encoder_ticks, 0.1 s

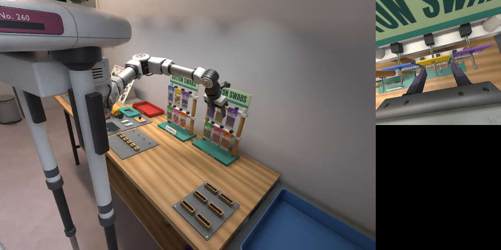R joints -16 106 87 108 105 79 103, 714 -335 1044, 50 -17 -85, -32 -95 0, 60. Torso joints 660. Base. Camera -168 -572 1404, 81 37 -45, 46 -88 10
1861,3254,3042,3281,3240,2948,3221,60,660,0,0,2048

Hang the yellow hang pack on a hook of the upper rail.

1861,3254,3043,3281,3240,2948,3221,60,660,0,0,2048
